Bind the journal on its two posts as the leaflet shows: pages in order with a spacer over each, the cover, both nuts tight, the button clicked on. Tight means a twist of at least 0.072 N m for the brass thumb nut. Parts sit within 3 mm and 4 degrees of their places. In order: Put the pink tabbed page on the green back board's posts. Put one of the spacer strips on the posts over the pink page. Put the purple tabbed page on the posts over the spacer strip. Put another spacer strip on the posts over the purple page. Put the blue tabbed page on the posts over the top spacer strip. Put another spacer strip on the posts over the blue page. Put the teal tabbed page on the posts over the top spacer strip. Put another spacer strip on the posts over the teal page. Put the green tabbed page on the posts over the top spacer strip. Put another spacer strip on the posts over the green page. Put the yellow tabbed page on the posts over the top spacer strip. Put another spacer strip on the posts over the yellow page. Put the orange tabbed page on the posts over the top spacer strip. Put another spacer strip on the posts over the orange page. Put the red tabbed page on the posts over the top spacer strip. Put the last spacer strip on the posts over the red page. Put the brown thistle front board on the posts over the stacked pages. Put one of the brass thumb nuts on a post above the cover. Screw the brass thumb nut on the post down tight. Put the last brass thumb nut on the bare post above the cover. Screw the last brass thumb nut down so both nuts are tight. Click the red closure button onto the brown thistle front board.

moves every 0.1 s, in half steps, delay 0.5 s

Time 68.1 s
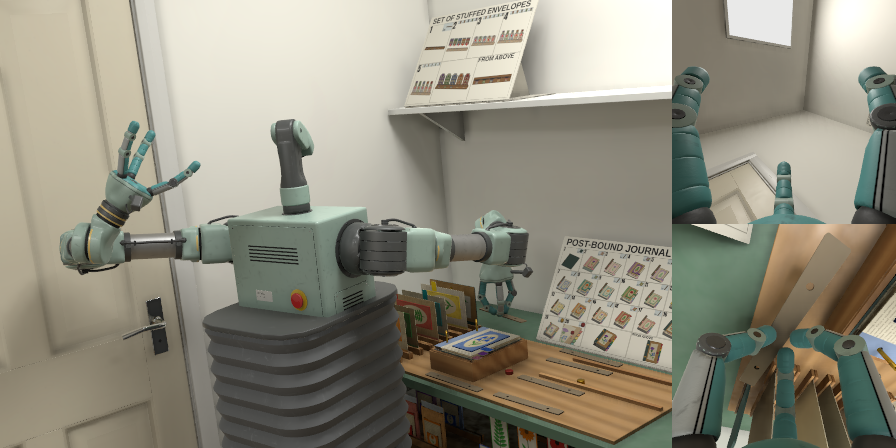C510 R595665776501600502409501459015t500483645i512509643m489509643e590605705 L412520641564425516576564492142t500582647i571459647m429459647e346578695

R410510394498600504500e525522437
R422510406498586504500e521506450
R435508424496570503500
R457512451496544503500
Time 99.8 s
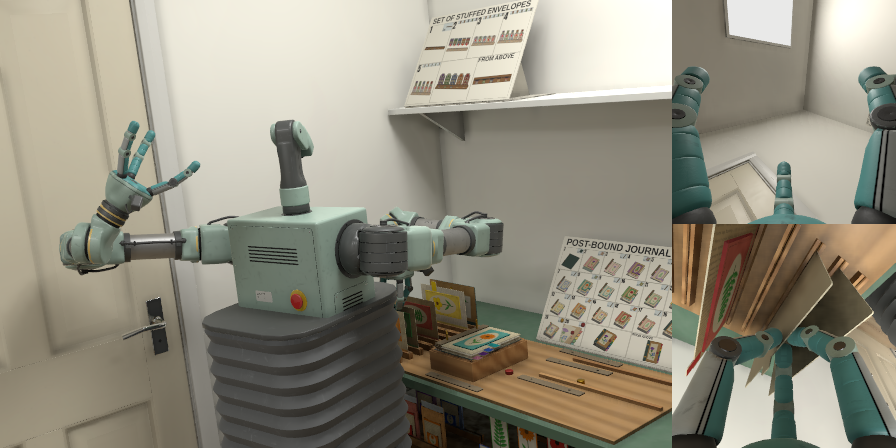C510 R526656779491598516420502440006t500490647i510506647m491505647e579601719 L411520642564425516576564492142t500582647i571459647m429459647e346578695

R501494498t500523486i475485477m527484479
R501478498t500523485i473483475m527484477
R502460496i474484477m526485478e502484501
R505442489505500503500
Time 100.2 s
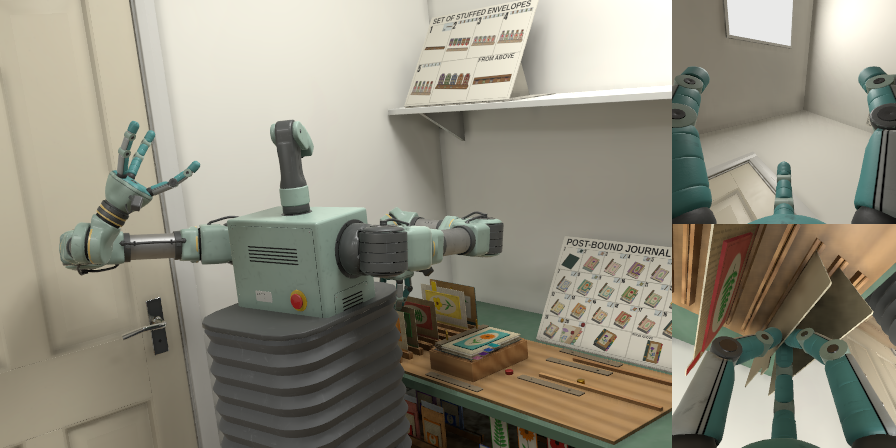C510 R526656779491598516420503440003t500489647i506505648m491505646e579601719 L411520642564425516576564492142t500582647i571459647m429459647e346578695

R513432480510500507500
R525422464518500514500
R538414447526500520500
R550404433534500526500
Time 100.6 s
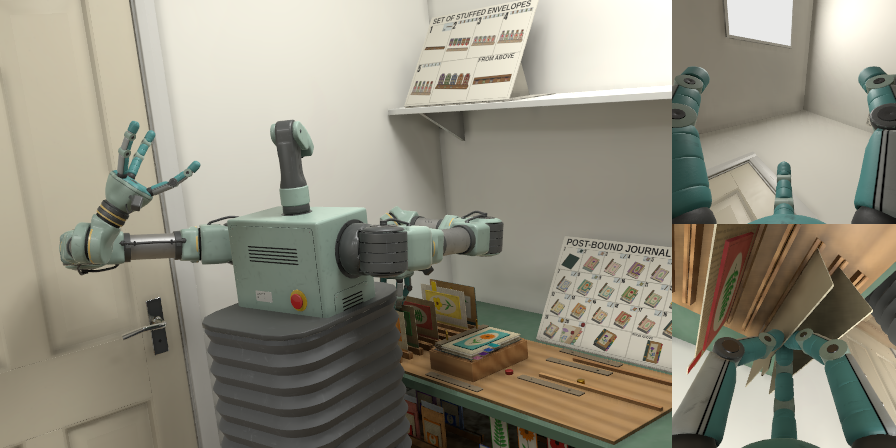C510 R526654779491598516420502440000t500492646i505504646m495503645e579601719 L411520642564425516576564492142t500582647i571459647m429459647e346578695

R556396425540500532500
R558390422542502532500
R558394422541502534500
R557416423532508539500
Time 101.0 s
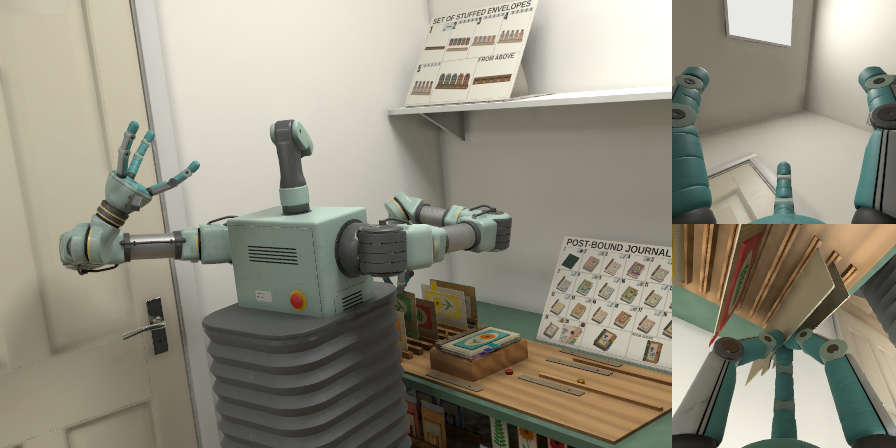C510 R528643776486596523420503440000t500492646i505504646m495503645e584597715 L411521642564425516577564492142t500582647i571459647m429459647e346578695

R560448425524516546500
R563490429509530558500
R567526431498540566500
R566554432487546574500
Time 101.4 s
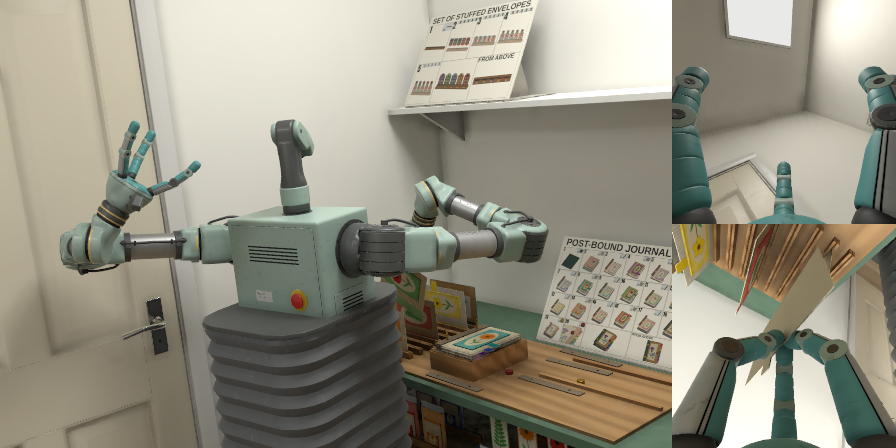C510 R537624764470584545419503442000t500492646i505504646m495503645e598600694 L412520641564425516576564492142t500582647i571459647m429459647e346578695

R568566433483548577500
R568572433482548580500
R567574435480550579500
R565574434480550579500
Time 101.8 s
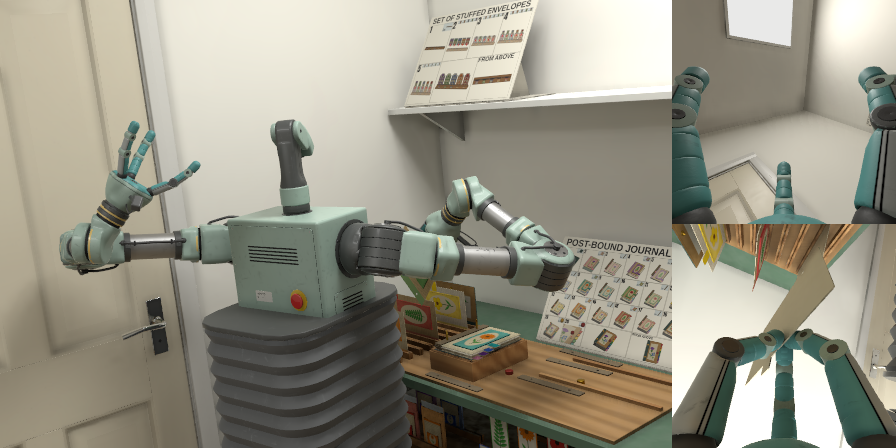C510 R546615752457568559415490449000t500492646i505504646m495503645e605610667 L412521641564425516576564492142t500582647i571459647m429459647e346578695

R563574433480550579500
R562572435481548578500
R558570440482546574500
R548558450484538562500e443524431
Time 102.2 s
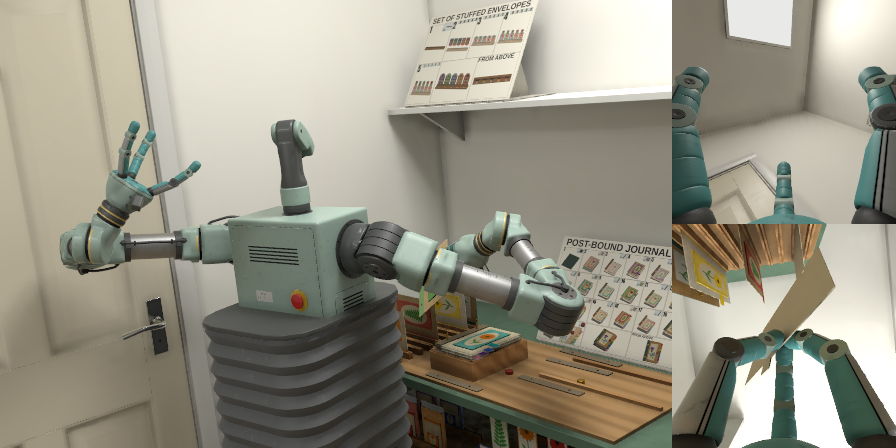C510 R560627739446548569421442480000t500492646i505504646m495503645e600625639 L412520641564425516576564492142t500582647i571459647m429459647e346578695

R537548463487530547500
R523548478493518528500
R510552489497510514500
R501540498
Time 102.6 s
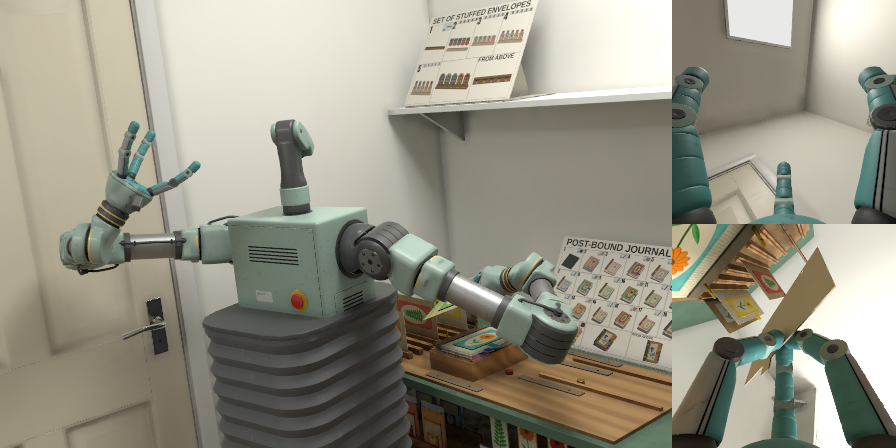C510 R571639728450532580456410508000t500492646i505504646m495503645e589630615 L412521641564425516576564492142t500582647i571459647m429459647e346578695

R497520501499500502500
hold
hold
hold
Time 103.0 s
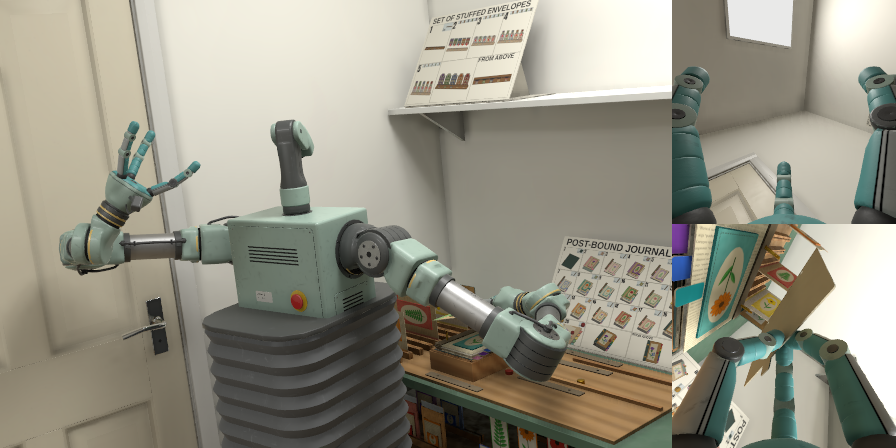C510 R578648721457524587484403519000t500492646i505504646m495503645e581634605 L412521641564425516576564492142t500582647i571459647m429459647e346578695

hold
hold
R499498506
hold
hold
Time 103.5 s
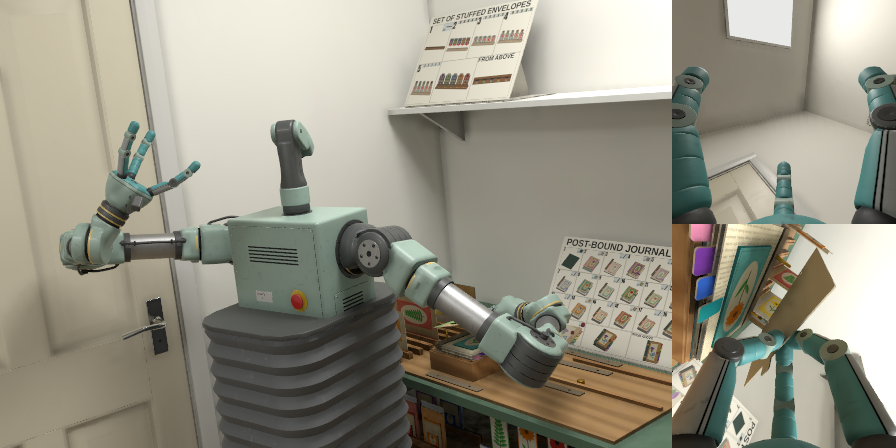C510 R578653721457524587486403520000t500492646i505504646m495503645e578637605 L412521641564425516576564492142t500582647i571459647m429459647e346578695

hold
R499502502
R499504502501502498500
R499510502504502497500
R498514499504502497500
R498516499504502497500
